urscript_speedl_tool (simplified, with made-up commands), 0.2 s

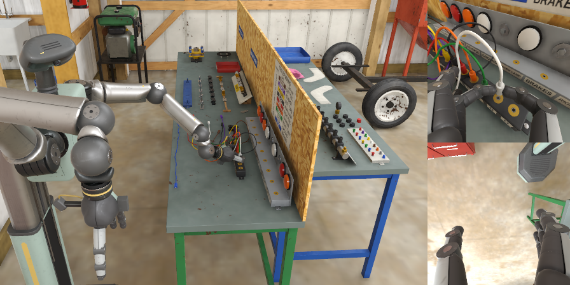R -234 622 631, 0 100 0, -6 0 100, 126, tips 0 -75 145, 23 74 147, 0 74 147, -23 74 147. L 133 980 1595, 70 46 55, 62 0 -79, 7, tips 0 15 129, 23 -76 145, 0 -10 132, -23 -76 145. Base. Camera 1057, 0 49 87, 100 0 0

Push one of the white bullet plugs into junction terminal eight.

right: speedl(in_tool([0.000, 0.000, 0.000, 0.00, 0.00, 0.00]), a=5)
right: rq_move(0)
right: set_thumb([0.000, 0.000, 0.000])
right: set_index([0.000, 0.000, 0.000])
right: set_middle([0.000, 0.000, 0.000])
right: set_ring([0.000, 0.000, 0.000])
left: speedl(in_tool([-0.057, 0.005, 0.028, 0.00, 0.00, 0.00]), a=5)
left: rq_move(255)
left: set_thumb([0.000, 0.000, 0.000])
left: set_index([0.000, 0.000, 0.000])
left: set_middle([0.000, 0.000, 0.000])
left: set_ring([0.000, 0.000, 0.000])
set_base([0.000, 0.000, 0.00])
